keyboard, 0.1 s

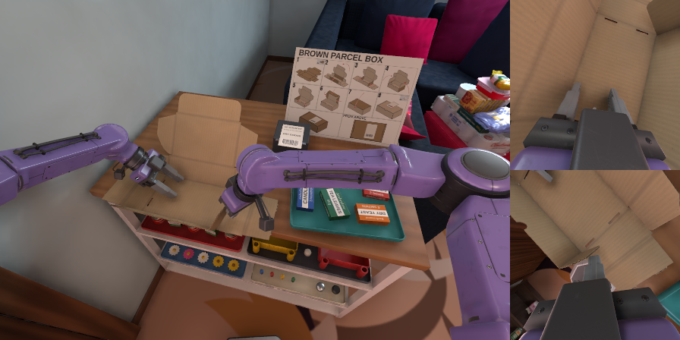R -60 516 319, -33 93 13, 73 17 66, 0. L -249 561 438, 59 81 -6, -11 0 -99, 53. Base. Head -2 48. Camera 1382, 0 74 67, 100 0 0

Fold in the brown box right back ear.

R> d15 f6 w18
